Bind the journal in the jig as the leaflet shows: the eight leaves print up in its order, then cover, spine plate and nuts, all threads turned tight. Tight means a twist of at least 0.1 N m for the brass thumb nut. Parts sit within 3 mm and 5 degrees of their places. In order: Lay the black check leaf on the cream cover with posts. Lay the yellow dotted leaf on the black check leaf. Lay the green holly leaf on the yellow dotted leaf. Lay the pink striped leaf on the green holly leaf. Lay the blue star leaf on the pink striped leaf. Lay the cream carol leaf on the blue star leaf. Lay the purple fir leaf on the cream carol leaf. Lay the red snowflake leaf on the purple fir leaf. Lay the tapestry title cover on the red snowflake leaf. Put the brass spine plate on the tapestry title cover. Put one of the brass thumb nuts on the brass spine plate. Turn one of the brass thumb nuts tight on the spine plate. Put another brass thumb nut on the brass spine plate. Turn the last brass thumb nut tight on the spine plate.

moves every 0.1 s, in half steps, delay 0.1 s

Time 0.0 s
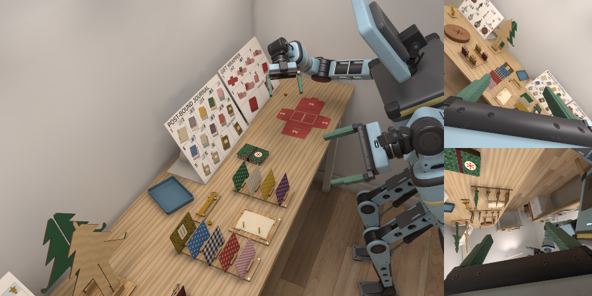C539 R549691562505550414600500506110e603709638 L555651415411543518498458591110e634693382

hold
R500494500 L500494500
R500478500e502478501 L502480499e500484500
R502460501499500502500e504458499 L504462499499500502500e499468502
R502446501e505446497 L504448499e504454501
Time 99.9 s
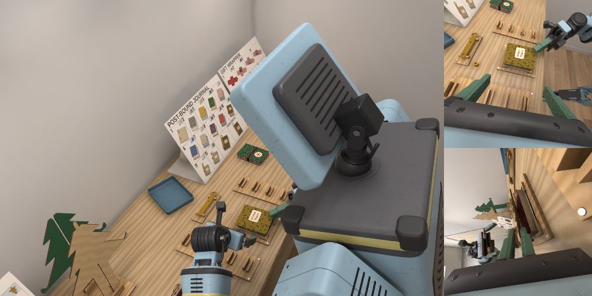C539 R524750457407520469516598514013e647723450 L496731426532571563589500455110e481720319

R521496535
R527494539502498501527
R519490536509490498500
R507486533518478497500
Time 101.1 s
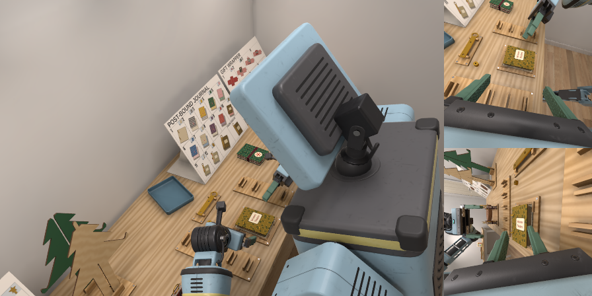C539 R518744472443553437500577564040e623714496 L496731426532571563589500455110e481720319

R448494508538456490500
R445494510538456490500
R442494509538456490500
R440494508538456490500
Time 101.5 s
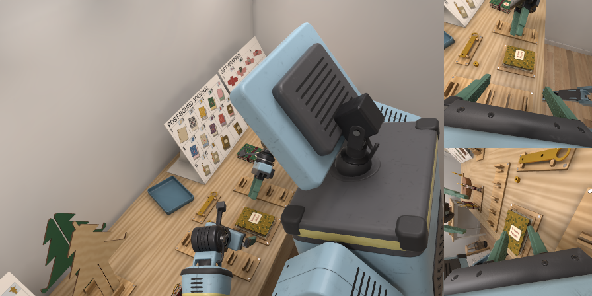C539 R506743474469574440481556580040e596713504 L496731426532571563589500455110e481720319

R440496508538456490500
R439496510538458490500
R440496512538458490500
R440496512538458490500
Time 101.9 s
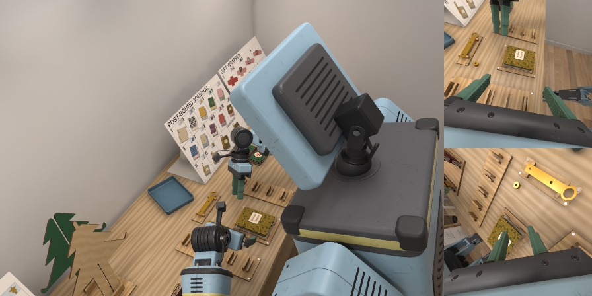C539 R493742476493590458457535583040e569707503 L496731426532571563589500455110e481720319

R441498511540458490500
R443500511541458488500e404446479
R445502512541460488500e411444475
R446502514540460490500e421454463
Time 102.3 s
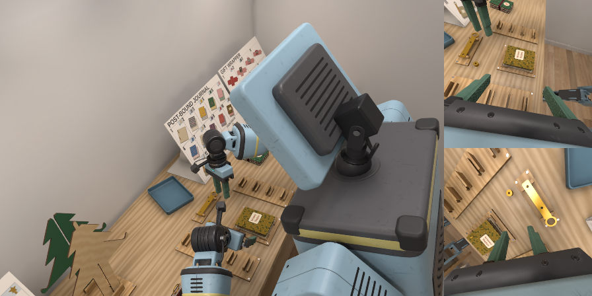C539 R480742479510599487434516573040e548697498 L496731426532571563589500455110e481720319

R451506511540462490500
R456510509538464492500
R462518504531470492500
R469524500526476495500
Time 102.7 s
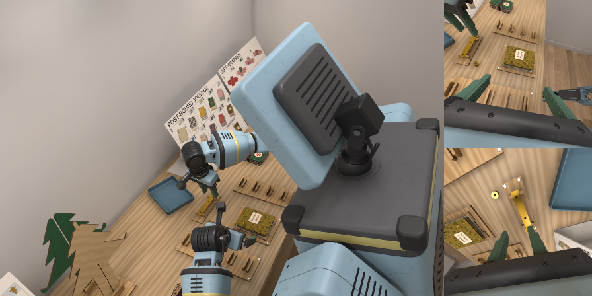C539 R470744481517596520416504554040e534691488 L496731426532571563589500455110e481719319

R481534495515486498500
R491538489
R496526493
hold
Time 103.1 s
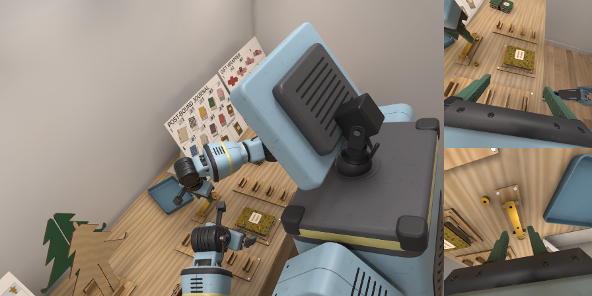C539 R466750480517594530412501547040e531692482 L496731426532571563589500455110e481719319

hold
hold
R501512496500498500500
R498524491
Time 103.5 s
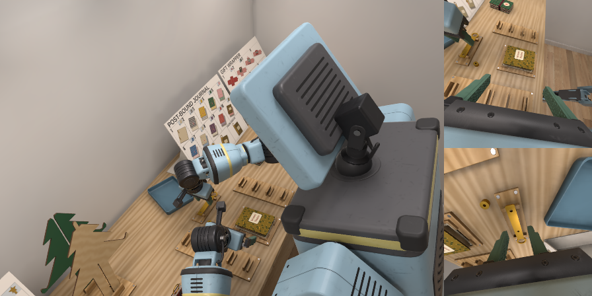C539 R466752479516594530411500547040e531693482 L496730426532571563589500455110e481719319

R498528493500498500500
R499522498
R502514501
R500508500
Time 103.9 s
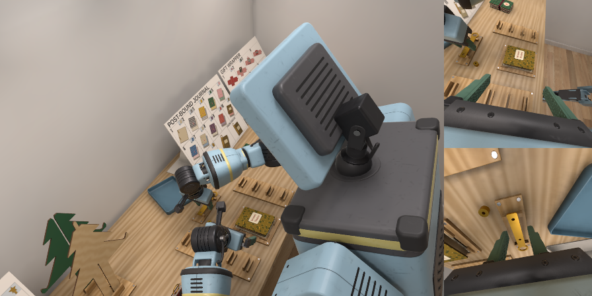C539 R466757478516594531411500546040e531695480 L496731426532571563589500455110e481719319

hold
hold
R500500500500500500460
hold
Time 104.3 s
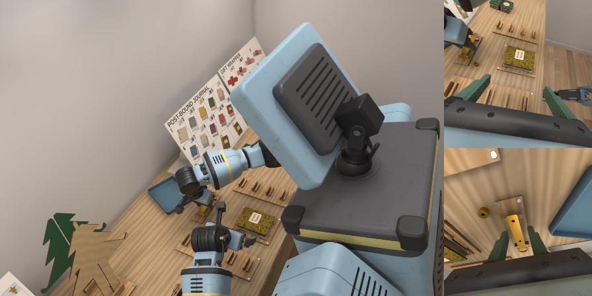C539 R465757478516594531411500546038e531695480 L496731426532571563589500455110e481719319

hold
hold
hold
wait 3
R500486500
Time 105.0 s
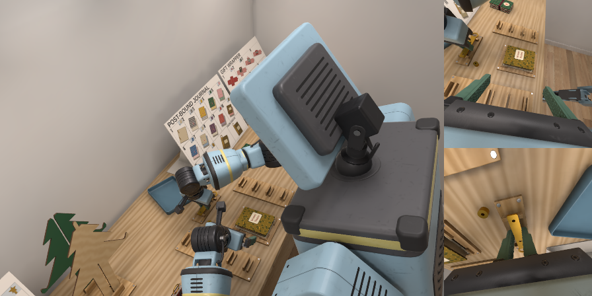C539 R465757478516594531411500546017e531695480 L496731426532571563589500455110e481719319

R502468499500498500500
R519448493500480500500
R538438484500462500500
R548450478500452500500
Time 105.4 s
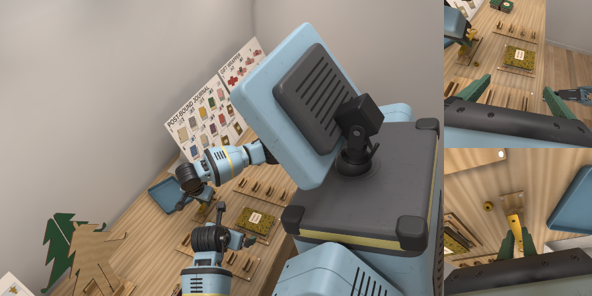C539 R468749477512594532407500536017e535693488 L496731426532571563589500455110e481719319

R553474473499446498500e542492551
R554492471499444498500
R553498473499444498500
R553500473499444498500
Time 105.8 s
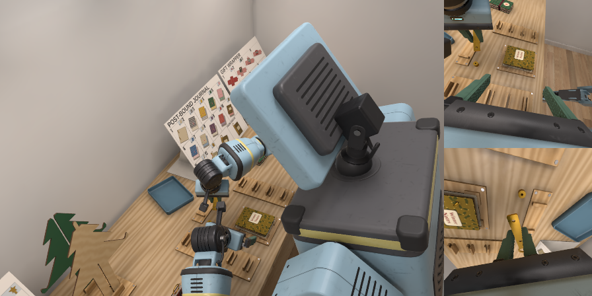C539 R479743471499594535400500496017e545692498 L496731426532571563589500455110e481719319

R554500471498446499500
R552502469500446500500
R552502471500444500500
R552500471498444499500
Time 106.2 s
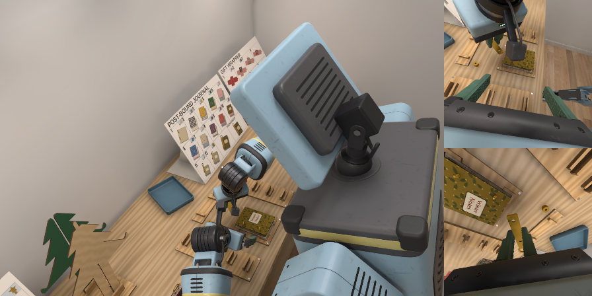C539 R491744465485594531411500455017e554691505 L496731426532571563589500455110e481719319

R554500469498446499500
R554506469499446498500
R554512469501446498500
R542516474500456500500
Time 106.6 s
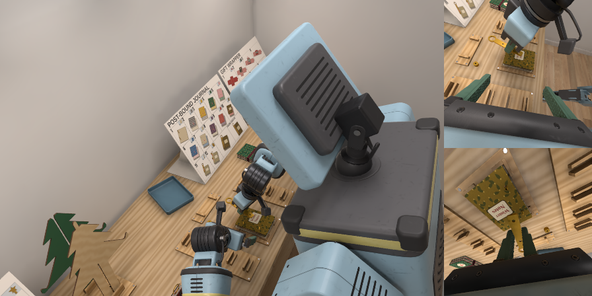C539 R503744459474594522437501422017e562690510 L496731426532571563589500455110e481719319

R530516481498468499500
R517512490498484499500
hold
R500500500500500500500
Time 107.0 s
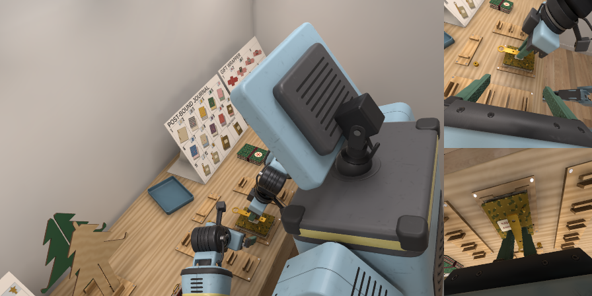C539 R508747455470594516453500411017e566690512 L496731426532571563589500455110e481719319

hold
hold
R497502497
R496504493
R496506491
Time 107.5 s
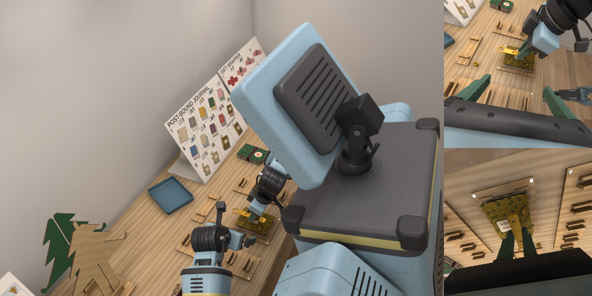C539 R508748454470594516453500412017e565691511 L496731426532571563589500455110e481719319

R494504490501498502500
R494504492
R494504492
R494504492
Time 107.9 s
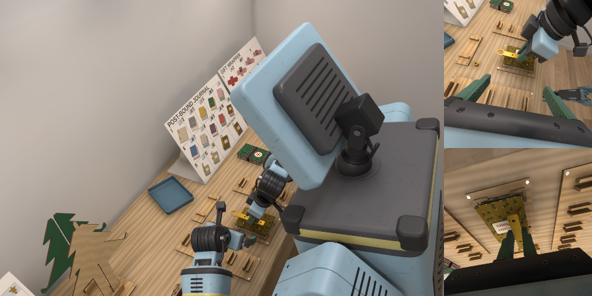C539 R506749452469594516454500411017e563692510 L496731426532571563589500455110e481719319

R494504492
R494506490501498502500
R498506493
R499508498500500500500
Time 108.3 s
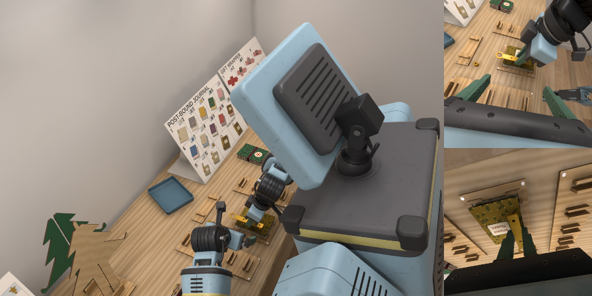C539 R505750451468593517455501411017e562693508 L496731426532571563589500455110e481719319

R499510502
R499512502
R500512500
R500500500
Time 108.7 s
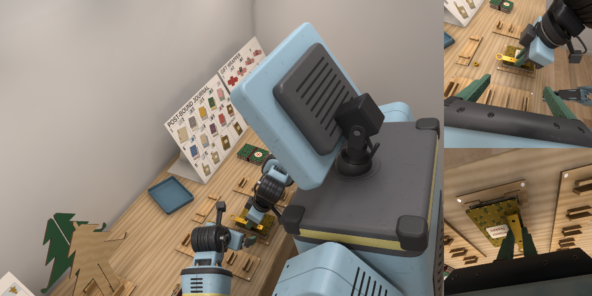C539 R505752451469593516455500411017e562694508 L496730426532571563589500455110e481719319

hold
hold
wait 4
R502498501
R504498501499498502500
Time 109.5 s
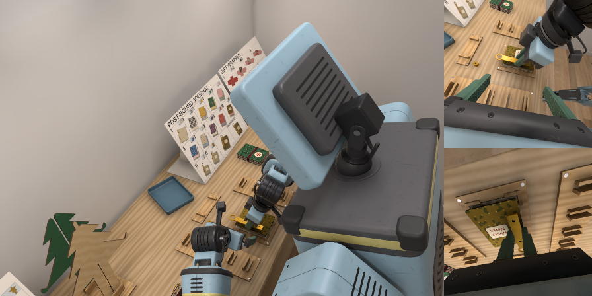C539 R505752451469593517455500411017e562694508 L496731426532571563589500455110e481719319

R504500501
R502504501
R500510500
R500500500
hold
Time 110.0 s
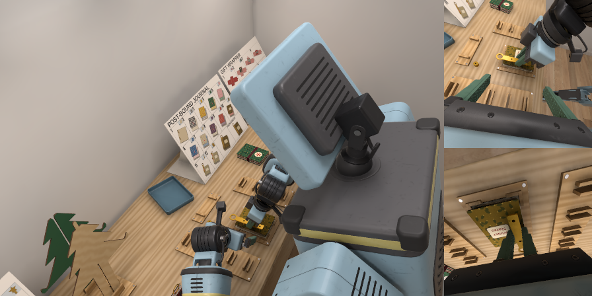C539 R506752451468593516455500410017e563694509 L496730426532571563589500455110e481719319

hold
hold
hold
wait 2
R499498498499500502500
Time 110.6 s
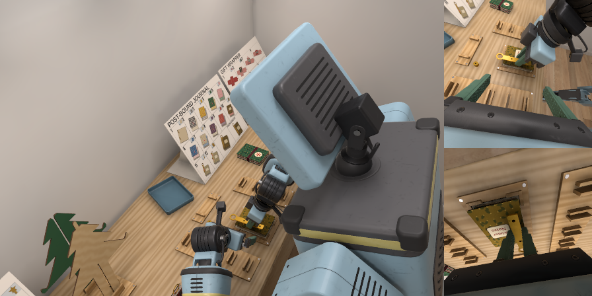C539 R506752451468593516455500410017e563694509 L496731426532571563589500455110e481719319

hold
R499502498499498502500
R499506498
R500508500
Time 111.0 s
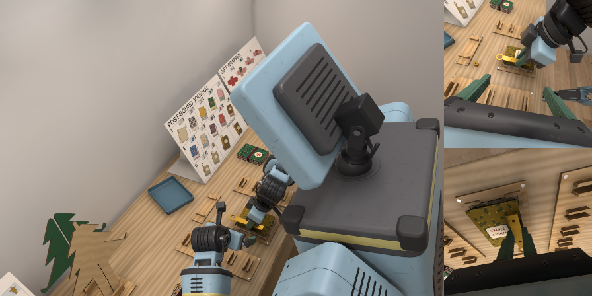C539 R505752451466593515456499410017e563694509 L496731426532571563589500455110e481719319

R500510500
hold
R500502500
hold
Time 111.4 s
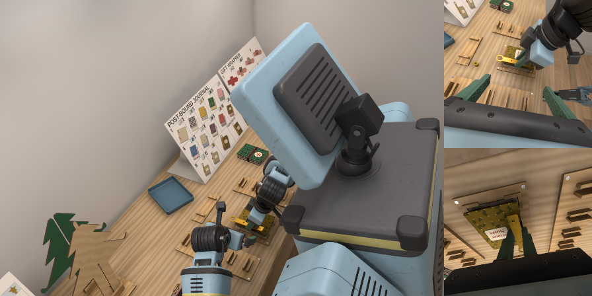C539 R505753451466593515456499410017e563695508 L496731426532571563589500455110e481719319

hold
R500502500500500500519 L484500469
R500498500 L466498435
R499480502 L459498422
R495462503502500501500 L464498428
